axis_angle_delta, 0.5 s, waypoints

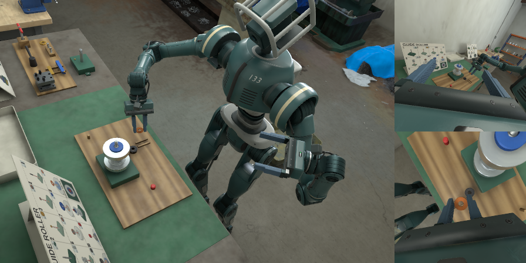R 452 -169 130, 13 35 -93, 94 -33 0, 30. L 328 307 423, 62 -78 -7, -78 -62 6, 110. Base. Camera 918 606 1095, -50 -48 -72, -79 59 15

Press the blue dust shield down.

right position: 9.0 3.3 6.3; rotation: 0.00 0.02 -1.00 24.4; gripper: 0.0
left position: 0.0 0.0 0.0
